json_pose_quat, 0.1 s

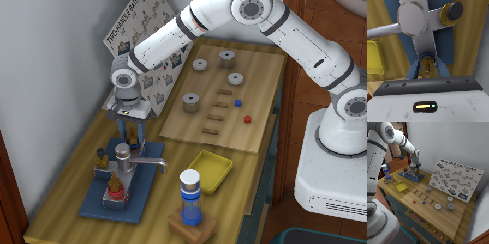R 632 157 85, 0 0 -100, 100 -6 0, 44. Camera 106 1329 1230, 23 -72 -65, -96 -28 -3
{"arm": {"position": [0.632, 0.157, 0.085], "rotation": [0.000, -0.728, -0.686, 0.000], "gripper": 0.044}}

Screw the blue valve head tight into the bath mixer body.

{"arm": {"position": [0.632, 0.157, 0.086], "rotation": [0.000, -0.721, -0.693, 0.000], "gripper": 0.020}}
